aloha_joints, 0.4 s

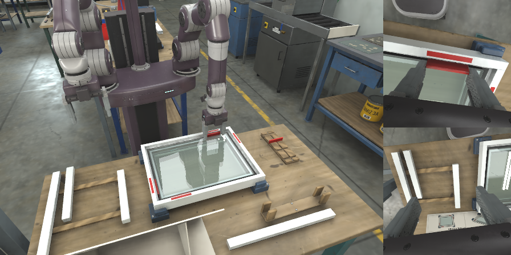R joints 12 -6 19 118 0 50 -12, 332 -246 310, 0 0 -100, 0 100 0, 94. L joints 3 29 27 122 -12 4 4, 324 204 81, -3 1 -100, 9 100 1, 69. Torso joints 773. Base. Camera 1036 -189 741, -73 30 -61, 39 92 -1
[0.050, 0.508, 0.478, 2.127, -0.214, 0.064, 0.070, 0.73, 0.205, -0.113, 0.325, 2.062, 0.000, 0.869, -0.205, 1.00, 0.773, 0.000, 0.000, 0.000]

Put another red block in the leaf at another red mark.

[0.059, 0.382, 0.699, 2.040, -0.263, 0.009, 0.109, 0.63, 0.205, -0.116, 0.324, 2.063, 0.000, 0.871, -0.206, 1.00, 0.773, 0.000, 0.000, 0.000]
